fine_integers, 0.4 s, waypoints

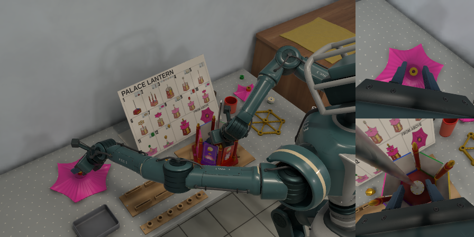R 432 74 101, 54 -23 -81, -40 -92 0, 55. L 708 523 67, 62 25 -74, 37 -93 -1, 41. Base. Camera -202 918 1175, 52 -52 -68, -69 -72 2
43217,7412,10114,28170,-5901,9086,5529,70804,52265,6729,-27573,-5250,-10588,4075,0,0,0

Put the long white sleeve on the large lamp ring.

39315,8911,15863,28187,-5881,8970,3429,70806,52269,6732,-27570,-5247,-10586,4075,0,0,-1
